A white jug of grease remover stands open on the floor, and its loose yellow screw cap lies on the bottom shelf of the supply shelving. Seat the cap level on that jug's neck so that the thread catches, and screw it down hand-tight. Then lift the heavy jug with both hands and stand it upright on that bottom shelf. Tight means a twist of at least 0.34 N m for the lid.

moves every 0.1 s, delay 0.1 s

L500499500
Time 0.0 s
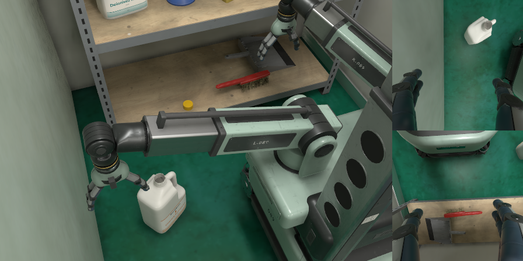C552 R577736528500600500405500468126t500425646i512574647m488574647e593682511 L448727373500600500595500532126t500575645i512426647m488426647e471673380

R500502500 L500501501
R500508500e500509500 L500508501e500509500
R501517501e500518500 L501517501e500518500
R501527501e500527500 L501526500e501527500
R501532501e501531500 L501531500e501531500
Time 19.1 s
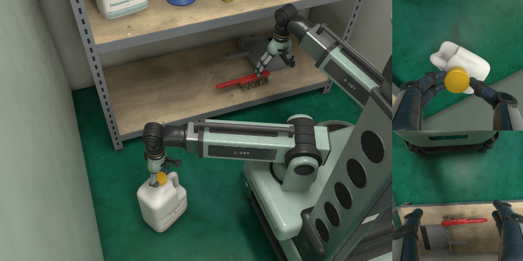C552 R576758528500600500405500468126t500425646i512574647m488574647e593703510 L467790425500600501470500405038t500528645i512473646m488473646e492728422

L500496500t500501500i500499500m500499500
L500495500t500503500i500497500m500497500
L499492500t500505500i500495500m500496500
L499489500499499499500t500517500i500483500m500483500
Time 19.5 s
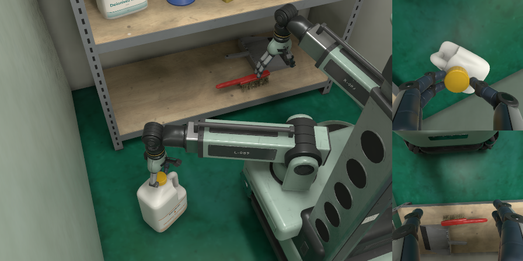C552 R576758528500600500405500468126t500425646i512574647m488574647e593703510 L467789425500600500471500404044t500531645i512470646m488470646e492727422

L497485502498500498500t500529500i500469499m500471500
L494483505498502496500t500536500i500464500m500464500
L488485510496504494500t500530500i500474500m500474500
L482491515494505491500t500516500m500486500
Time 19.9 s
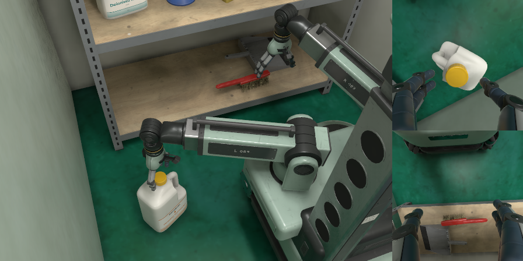C552 R576758528500600500405500468126t500425646i512574647m488574647e593703510 L466784426502600499470499405107t500562646i512438647m488439647e489724424

L477496518493506488500t500506500i500493500m500492500
L475500519492507487500t500502500m500496500
L474504518492507486500
L475508517492507486500
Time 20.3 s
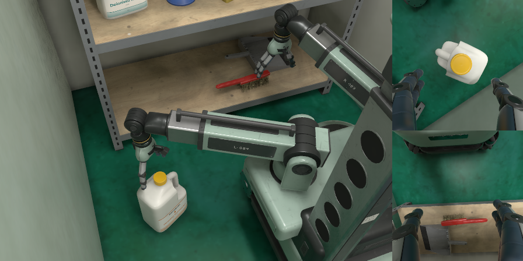C552 R576758528500600500405500468126t500425646i512574647m488574647e593703510 L459783431514599490463496407126t500574646i512427647m488427647e473724433

L475514514493507486500
L476519511493507486500
L478524506494507486500
L481527503494507486500
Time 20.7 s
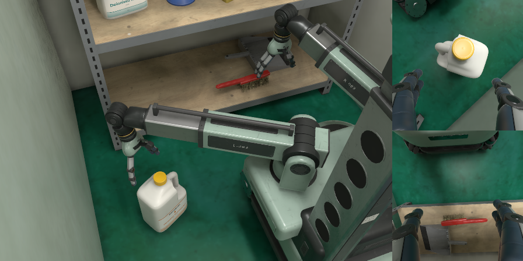C552 R576758528500600500405500468126t500425646i512574647m488574647e593703510 L452788435529594481456495411126t500574645i512427647m488427647e457731442

L485527499495506487500
L488526497495506488500
L493524495496505489500
L496522494496504491500
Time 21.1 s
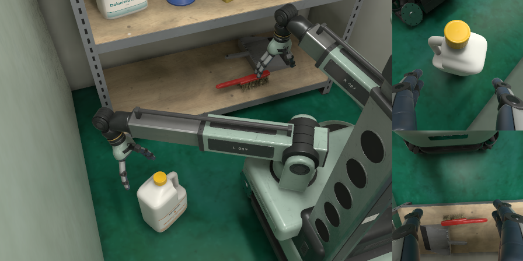C552 R576758528500600500405500468126t500425646i512574647m488574647e593703510 L447797434540587473449497414126t500574646i512427647m488427647e446742445

L500519494497503493500
L503516493
L506514493499501497500
L508513492
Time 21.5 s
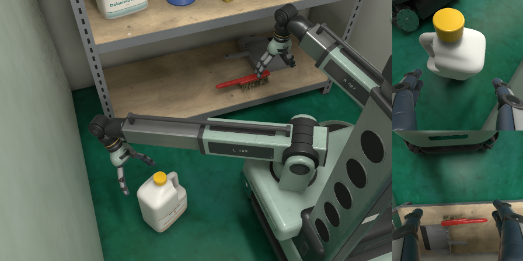C552 R576758528500600500405500468126t500425646i512574647m488574647e593703510 L447803432546583469446499416126t500574646i512427647m488427647e443749445

L509513492499501498500
L510512491
L511511492499501498500
L511510491
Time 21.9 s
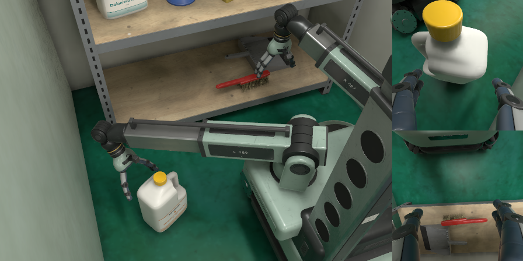C552 R576758528500600500405500468126t500425646i512574647m488574647e593703510 L450807430548582468445499416126t500574646i512427647m488427647e445753444

L511510492499501498500
L510510492
L509509493
L508507494500500499500
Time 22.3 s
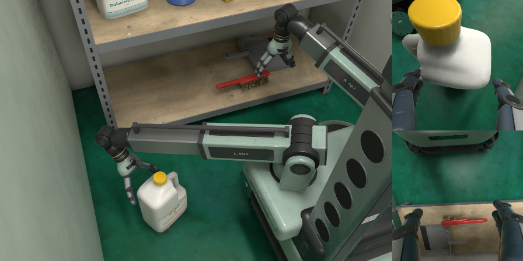C552 R576758528500600500405500468126t500425646i512574647m488574647e593703510 L453811427549581467444499417126t500574646i512427647m488427647e448756442

L507505495
L505503497500500499500
L503502498
hold
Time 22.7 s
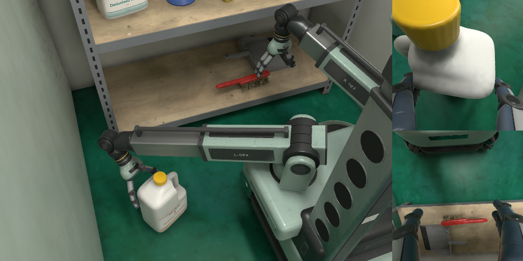C552 R576758528500600500405500468126t500425646i512574647m488574647e593703510 L455813426550580467444500417126t500574646i512427647m488427647e449758441

hold
Li500501500
hold
Li500502500
Lt500495500i500501500m500504500
hold
Lt500495500m500504500
Lt500496500i500500501m500504500
hold
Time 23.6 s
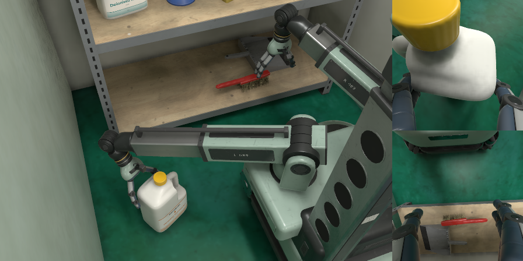C552 R576758528500600500405500468126t500425646i512574647m488574647e593703510 L456813425550580467444500417120t500567646i512426646m488434647e449758441

Lt500497500m500504500
Li500501500m500503499
Lt500498499m500503499
Lm500500499
Lt500502500i500502501m500501500
Lt500495503i500508503m500507502
Lt500482504i500517505m500516503
Lt500469503i500526506m500526503
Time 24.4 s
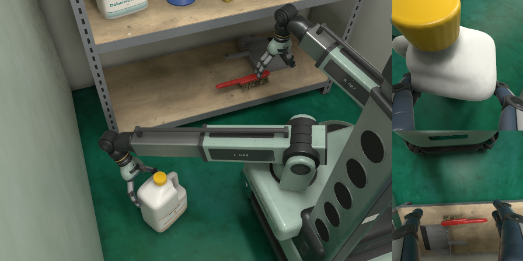C552 R576758528500600500405500468126t500425646i512574647m488574647e593703510 L456813425550580467444500417113t500563647i512429647m488437647e449758441

Lt500469501i500525505m500527502
Lt500468499i500521503m500528501
Li500516503
hold
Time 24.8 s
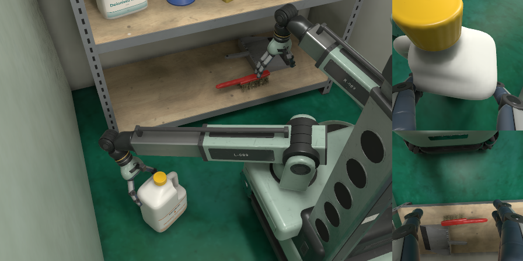C552 R576758528500600500405500468126t500425646i512574647m488574647e593703510 L456813426549580466444500417105t500561647i512438649m488440647e449758441

hold
hold
hold
R496503498499504502500 L503499500500497499500
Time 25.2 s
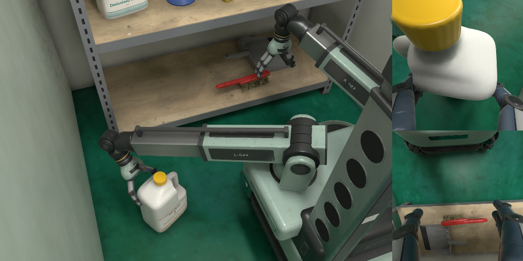C552 R576758528500600500405500468126t500425646i512574647m488574647e593703510 L456813426550580466444500417105t500561647i512438649m488439647e449758441

R490507495498508505500 L508499502500493499500
R482513490496514508500 L515499506500487499500
R476518486495518511500 L521499509499482499500i500512502m500526501
R471522484493522513500 L524499513499478498500
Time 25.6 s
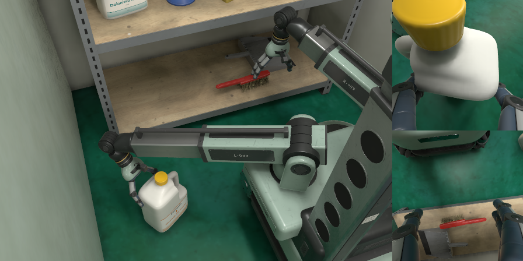C552 R572762526493600497402493480126t500425646i512574647m488574647e593706510 L459813426553580472453500412105t500563646i512441650m488442647e450758439

R468524483491524515500 L525499515499476498500
R467524482490525515500 L525499517499475498500i500509502m500523501
R467525482489525515500 L525499519499475498500t500464501
R467525482488525514500 L524499520499475498500
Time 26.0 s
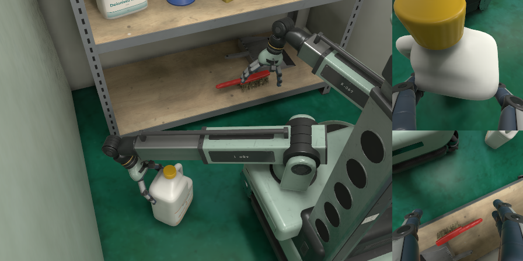C552 R561770520476597492403477508126t500425646i512574647m488574647e593714507 L466813431560579485476500403105t500563646i512440650m488442647e454759436

R467525482486525514500 L524499522500475498500
R467525482485524513500 L524499524500475498500
R467525482484523513500 L524499527500475498500
R467525482483523512500 L523499530500476498500t500466501i500508502
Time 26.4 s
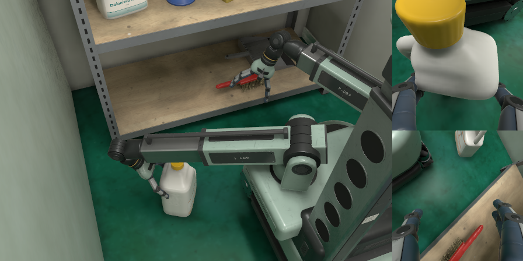C552 R549778514459590486413467538126t500425646i512574647m488574647e592724505 L474813438563578501502500400105t500563646i512440650m488442647e459759433

R467525482483522512500 L522499533500476497500t500464501
R467525482482522512500 L521499537500476497500
R467526482481521512500 L519499542501476497500t500465501
R467526482479521511500 L516499548501476497500
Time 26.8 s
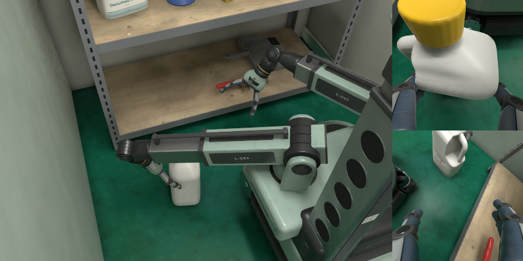C552 R538786508444581481430467564126t500425646i512574647m488574647e591735503 L480813449562577517526500404106t500564646i512440650m488442647e466759434

R467526482478520511500 L513499552501477497500
R467526482478519510500 L509499554501480497500t500464500i500508501
R467526483478518510500 L504499553501483497500
R469525483478516509500 L501499547501487497500t500463500
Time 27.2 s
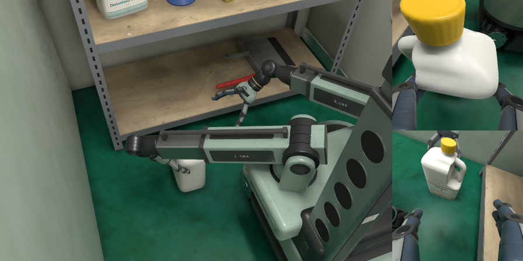C552 R527794502431568476450478584126t500425646i512574647m488574647e588747501 L483813464559575531546500411105t500564646i512441650m488442647e471760440

R471523485479514509500 L498499539501490497500
R475519487481512508500 L498499530501493498500
R479515489484509506500 L498498521501495499500
R485511492488507504500 L498498514
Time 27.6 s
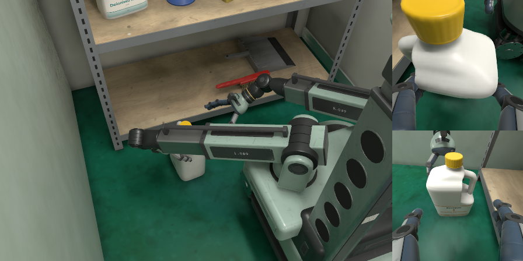C552 R518801497422556473464494593126t500425646i512574647m488574647e584759499 L483813475557574536553500415105t500563646i512440649m488441647e471761446

R490508494492504503500
R494504497496503502500 L499498504500498499500
hold
hold
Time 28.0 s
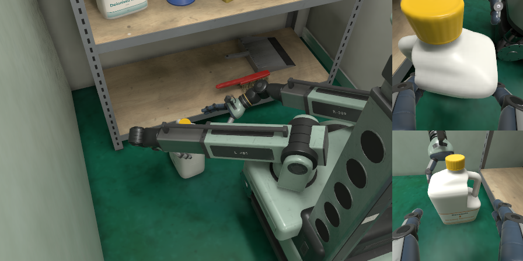C552 R515803496419552473468500595126t500425646i512574647m488574647e583762498 L483813476557574537554500416105t500563646i512440649m488441647e471761446

Li500508501m500525501
hold
hold
hold
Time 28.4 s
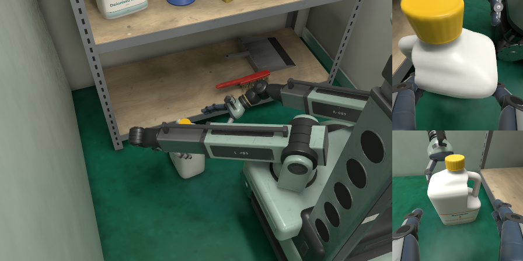C552 R515803496419552473468500595126t500425646i512574647m488574647e583762498 L483813476557574537554500416105t500562646i512440649m488441647e471761446

hold
R501498500
hold
hold
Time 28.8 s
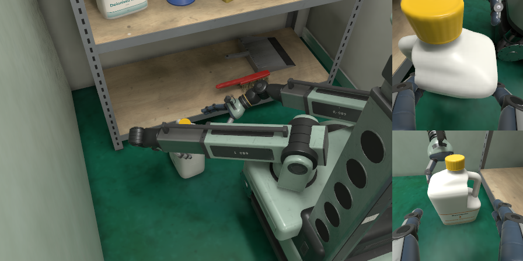C552 R515803496419552473468500595126t500425646i512574647m488574647e583762498 L483813476557574537554500416105t500562646i512440649m488441647e471761446

hold
R496502494500502497500
R490505487501504494500
R483509479502506492500 Lt500463500i500507501
